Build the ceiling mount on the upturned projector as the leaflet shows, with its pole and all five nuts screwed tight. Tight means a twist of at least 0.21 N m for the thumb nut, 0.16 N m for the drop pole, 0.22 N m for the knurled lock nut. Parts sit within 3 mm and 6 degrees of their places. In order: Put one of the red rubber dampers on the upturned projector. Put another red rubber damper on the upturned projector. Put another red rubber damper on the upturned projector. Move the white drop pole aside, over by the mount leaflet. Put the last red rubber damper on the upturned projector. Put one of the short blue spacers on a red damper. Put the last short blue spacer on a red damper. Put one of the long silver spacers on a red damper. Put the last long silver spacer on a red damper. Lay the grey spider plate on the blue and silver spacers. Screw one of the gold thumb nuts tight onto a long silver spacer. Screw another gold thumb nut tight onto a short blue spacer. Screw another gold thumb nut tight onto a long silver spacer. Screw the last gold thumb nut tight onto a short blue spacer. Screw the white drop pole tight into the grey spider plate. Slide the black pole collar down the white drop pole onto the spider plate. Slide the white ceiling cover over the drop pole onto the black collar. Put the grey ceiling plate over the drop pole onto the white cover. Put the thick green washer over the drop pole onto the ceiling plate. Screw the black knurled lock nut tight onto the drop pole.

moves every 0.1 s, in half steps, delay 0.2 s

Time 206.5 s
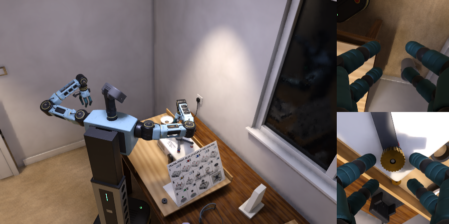C537 R533839663500600500402500518038t518473631i519527631m481526631r481474631e542783586 L347797674500600500430500571028t519522631i519478631m481479631r481521631e297774625

R478498488501354499500
R482500484500354500500
R485500481500354500500e503492489
R489500477500356500500
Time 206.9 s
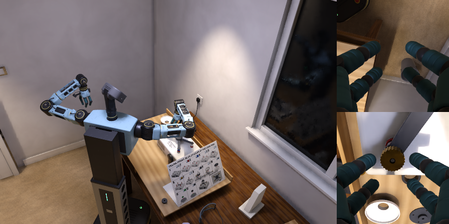C537 R529839662500600501420500440038t518473631i519527631m481526631r481474631e542783586 L347797674500600500430500571028t519522631i519478631m481479631r481521631e297774625

R492498477500362500500
R496498482500400500500
hold
R500500494500478500500
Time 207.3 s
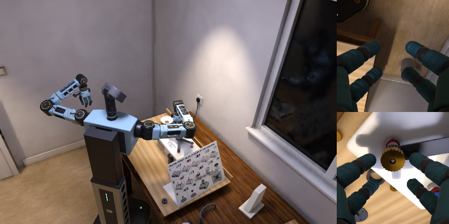C537 R527839659500600500487500401038t518473631i519527631m481526631r481474631e543782584 L347797674500600500430500571028t519522631i519478631m481479631r481521631e297773625

hold
hold
hold
R497498497500502500500t501511500i500488500m500488500r500511500
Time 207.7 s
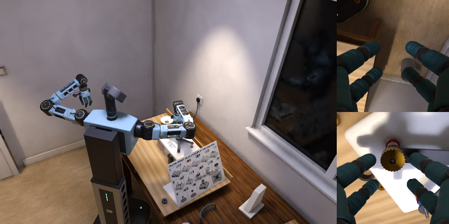C537 R527839658500600500503500400038t518473631i519527631m481526631r481474631e543782583 L347797674500600500430500571028t519522631i519478631m481479631r481521631e297773625

R497498497499504499500
Rt500511500i500488500m500489500r500511500
R499500499499510499500t500504498i500492497m500493497r500506498
R500500506500546500500t500513494i500479490m500483491r500517492
R503500511501586499500t500521489i500467481m500473483r500526484
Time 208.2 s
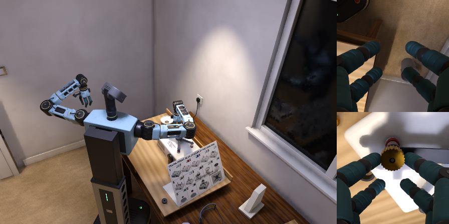C537 R527839658500600500501500400024t519480632i519520632m481516631r481483631e543782583 L347797674500600500430500571028t519522631i519478631m481479631r481521631e297773625

R505498517501620499500t500522490m500477486r500523486
R510498519501636499500t500525489i500465480m500480488r500520488e497500514
R512498516501642501500
R518498513503646500500
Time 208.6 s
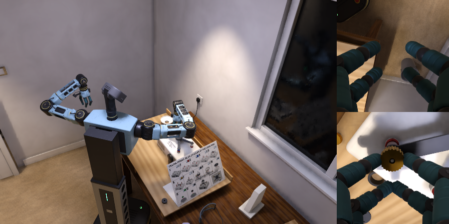C537 R527839660500600500465500406021t519481630i519518631m481505625r481494626e542783585 L347797674500600500430500571028t519522631i519478631m481479631r481521631e297773625

R520498509501646499500
R523498503500646500500
R523498500500646500500
R523498495500646500500e502498493
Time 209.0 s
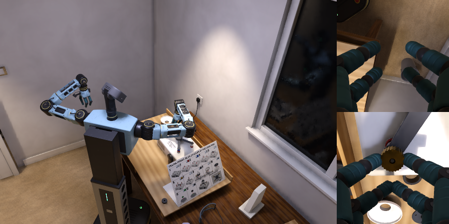C537 R530839662500600500408500461020t519481630i519518631m481504626r481494626e542783586 L347797674500600500430500571028t519522631i519478631m481479631r481521631e297773625

R521498491501646499500e502496496
R519498485501646499500e503494492
R517498481500646500500
R512498478500646500500
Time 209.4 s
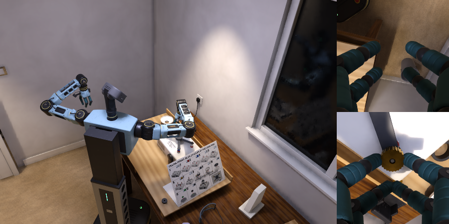C537 R534839662500600500408500540020t519481630i519518631m481504626r481494626e542783586 L347797674500600500430500571028t519522631i519478631m481479631r481521631e297773625

R509498475500644500500
R505498473500644500500
R499498473500644500500
R495498474500646500500
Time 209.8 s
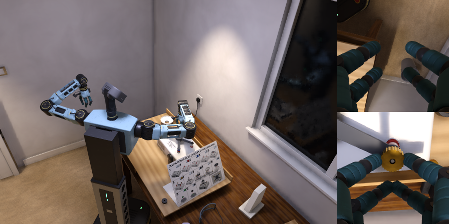C537 R536839660500600500467500594020t518482630i519518631m481504626r481494626e543783583 L348797674500600500430500571028t519522631i519478631m481479631r481521631e297773625

R491498476500646500500
R486498477500646500500e503492486
R482498481501646501500
R480498485501638501500
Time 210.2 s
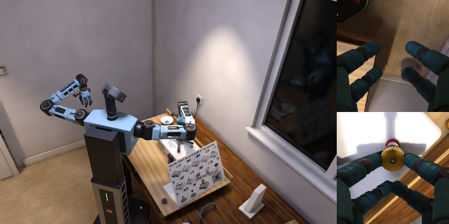C537 R536839656501600500546500589020t518482630i519518631m481504626r481494626e543783579 L348797674500600500430500571028t519522631i519478631m481479631r481521631e297773625

R485498490500600500500
R490498493500556500500
hold
hold
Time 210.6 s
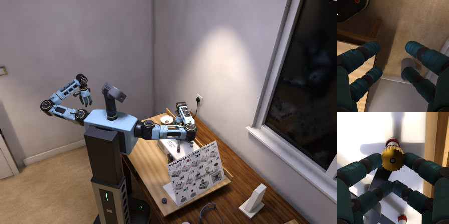C537 R533839654501600500594499534020t518482630i519518631m481504626r481494626e544782577 L347797674500600500430500571028t519522631i519478631m481479631r481521631e297773625

hold
hold
R494498497500520500500
R492498497500542500500
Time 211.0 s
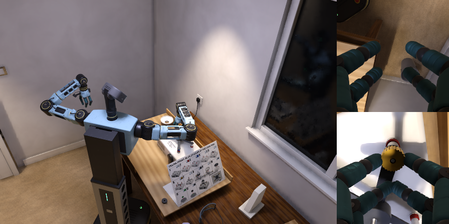C537 R533839653501600500597499525020t518482630i519518631m481504626r481494626e544782577 L347797674500600500430500571028t519522631i519478631m481479631r481521631e297773625

R489498497500558500500
R489498497501562501500
R489498497501564501500
R489498500501564501500
